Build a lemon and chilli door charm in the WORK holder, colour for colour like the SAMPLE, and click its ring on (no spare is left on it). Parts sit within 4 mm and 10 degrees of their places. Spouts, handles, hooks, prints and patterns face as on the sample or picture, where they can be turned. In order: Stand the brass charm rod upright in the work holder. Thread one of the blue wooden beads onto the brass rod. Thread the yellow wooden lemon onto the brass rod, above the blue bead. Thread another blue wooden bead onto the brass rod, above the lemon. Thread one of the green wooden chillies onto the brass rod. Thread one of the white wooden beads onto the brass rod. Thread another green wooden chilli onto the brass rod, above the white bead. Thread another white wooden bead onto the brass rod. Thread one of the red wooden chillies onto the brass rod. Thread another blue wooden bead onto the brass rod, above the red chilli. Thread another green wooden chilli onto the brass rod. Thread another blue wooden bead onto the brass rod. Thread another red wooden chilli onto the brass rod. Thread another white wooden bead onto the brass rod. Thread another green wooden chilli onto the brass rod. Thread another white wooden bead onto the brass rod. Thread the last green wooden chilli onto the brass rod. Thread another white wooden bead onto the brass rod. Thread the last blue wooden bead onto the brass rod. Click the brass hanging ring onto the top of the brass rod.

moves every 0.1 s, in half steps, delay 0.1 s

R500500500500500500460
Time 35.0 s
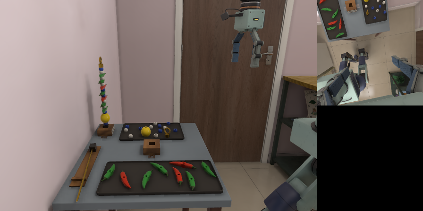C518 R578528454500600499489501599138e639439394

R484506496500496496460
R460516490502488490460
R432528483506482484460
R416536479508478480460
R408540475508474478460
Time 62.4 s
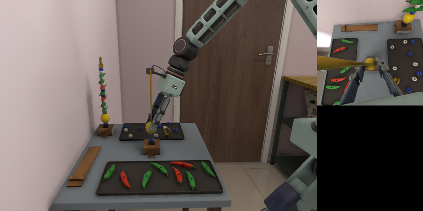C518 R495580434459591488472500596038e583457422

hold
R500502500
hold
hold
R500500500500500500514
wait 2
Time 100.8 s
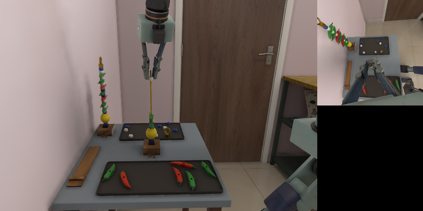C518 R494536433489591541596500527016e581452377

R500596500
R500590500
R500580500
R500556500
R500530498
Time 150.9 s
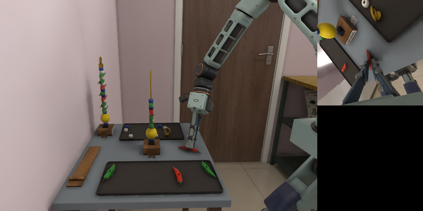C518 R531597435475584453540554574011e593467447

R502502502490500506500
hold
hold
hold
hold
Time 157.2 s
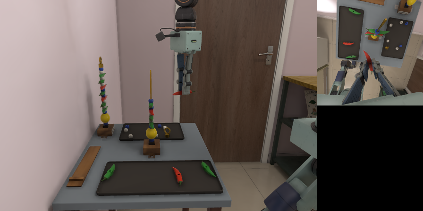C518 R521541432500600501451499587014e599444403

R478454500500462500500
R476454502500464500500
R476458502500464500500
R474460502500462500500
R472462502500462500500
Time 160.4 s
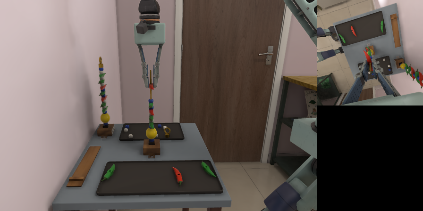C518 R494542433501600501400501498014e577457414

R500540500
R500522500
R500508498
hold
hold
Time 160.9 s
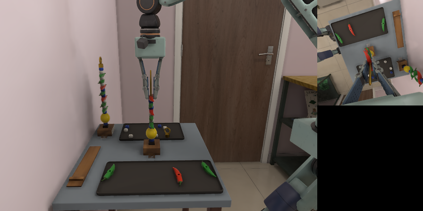C518 R494548433501600501400501498014e576458414

hold
R500500500500500500510
R500500500500500500508
hold
hold
hold
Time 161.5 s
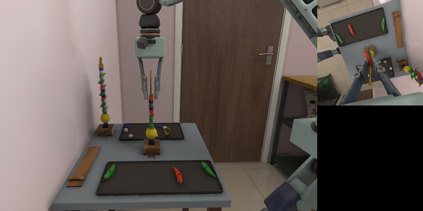C518 R494548433501600501400501498022e576458414

hold
R500486526
R498472554498500500503
R491470578490506500500
R483482588482514500500
R471520584478518502500
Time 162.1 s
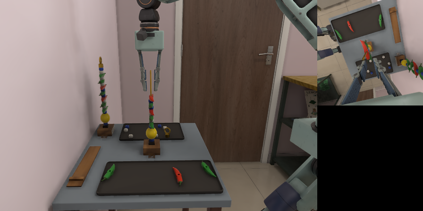C518 R492543448501600494400501503025e573464423

R461558568478518502500
R456584546478520502500
R456594528478520504500
R460598516480518506500
R462600506482518506500
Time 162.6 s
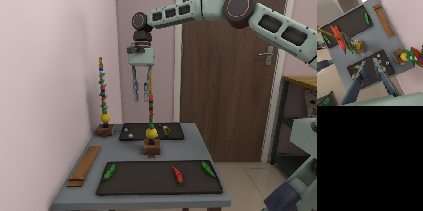C518 R481564460496596474402501520025e561489438

R462602498482518506500
R464598496484518506500
R468586494486516506500
R474564492490512506500
R486536496
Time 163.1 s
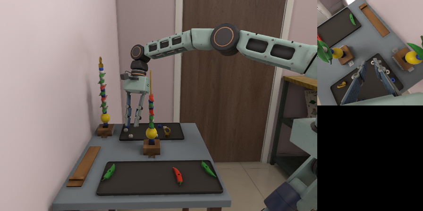C518 R472588458487591461406501534025e557509443

R494512498
hold
R500500500
R500504502
R500516500
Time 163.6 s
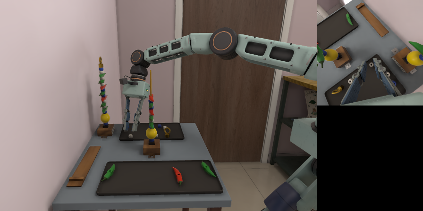C518 R471590458486591461406500534025e556510443

R500528500
R500530500
R500524500
R500512500
R500506500500502500486
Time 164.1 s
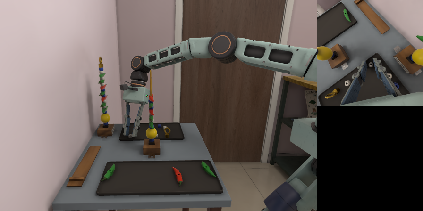C518 R471596458486591461406500534025e556513444

hold
hold
R500502500
hold
hold
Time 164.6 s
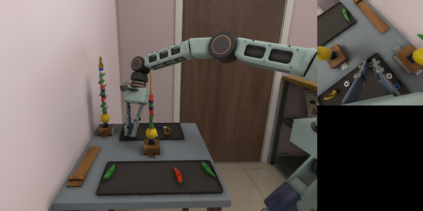C518 R471596458486591461406500535017e556513444

R500502500500500500494
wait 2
R500474500
R500446498500498500500
R504418496
R508406492
R512400490500498500500
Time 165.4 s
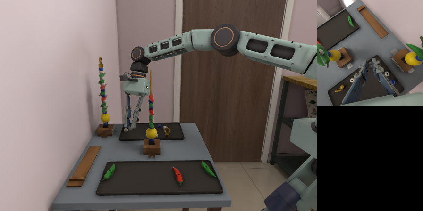C518 R472581457486591462406500534017e558503443

R516402486
R516402484498496500500
R518402484
R520404484500496498500
R522404482500496498500
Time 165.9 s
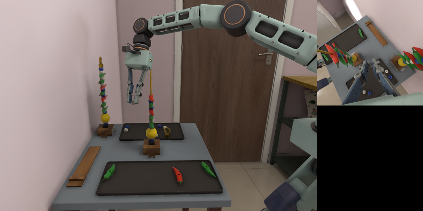C518 R477554453487591461405500532017e564487439

R522404478498496500500
R524406474498494500500
R526410470
R530412462500494498500
R538422452500494500500
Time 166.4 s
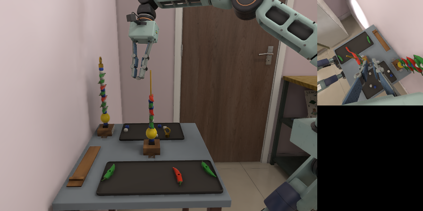C518 R484529446488591461404500528017e570474434

R544436444500494500500
R544460446500494500500
R536484452
R520498472498498498500
hold
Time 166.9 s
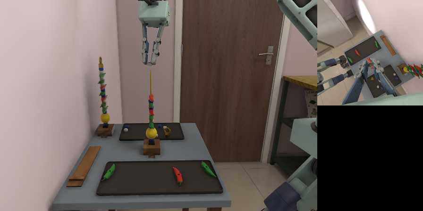C518 R494519433490591460403500525017e581460427

hold
R500500500
R500500500
R500506500
R500514500
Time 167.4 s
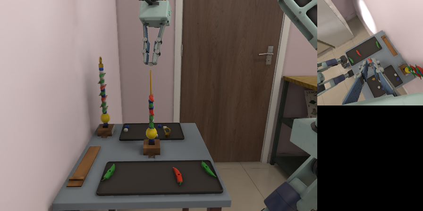C518 R494520433490591460403500524017e581460427

R500516500
R500516500
R500524500
R500538500
R500558502
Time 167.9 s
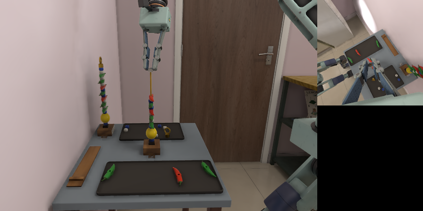C518 R494526433490591460403500524017e581460428

R500574502
R500574500
R500564500
R500542500
R500524500
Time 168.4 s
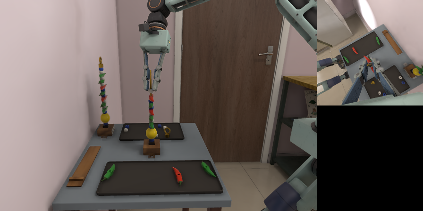C518 R494544433490591460403500524017e580463430

hold
hold
hold
R500500500500500500510
R500500500500500500508
hold
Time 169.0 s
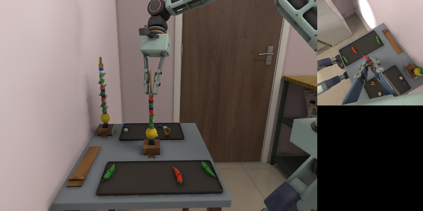C518 R494545433490591460403500524021e580463430

hold
hold
hold
R506484524
R508470550500500500495
R483472566
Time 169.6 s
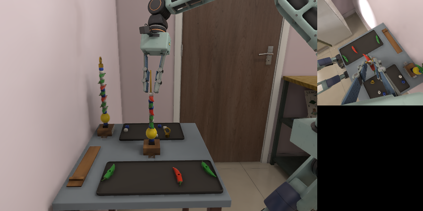C518 R495541439490591460403500524023e581463431

R452490558502498500500
R430522523
R426550479504500498500
R434566445
R449572428506500500500
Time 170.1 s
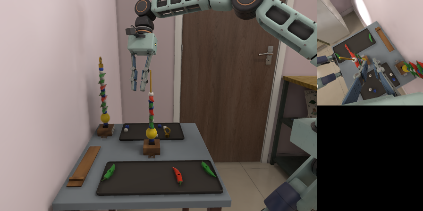C518 R480546442492592462403501523020e568477435

R465570422508500500500
R473570416508502500500
R477570418508502500500
R481568418510502498500
R481568416510502498500
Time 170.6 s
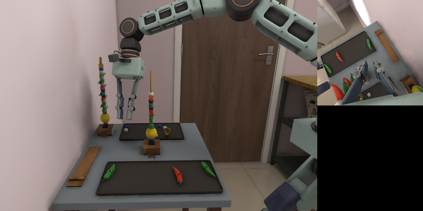C518 R471567419493595469403500524020e559479423

R481568416510502498500
R479570418510502498500
R475568422512502498500
R475560436510502498500
R476548450508502498500
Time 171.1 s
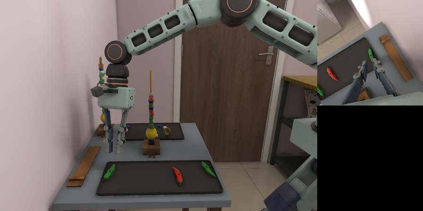C518 R465585397495598479403500526020e550485410

R486528476
R494508492502500500500
hold
R500500500
R500504500
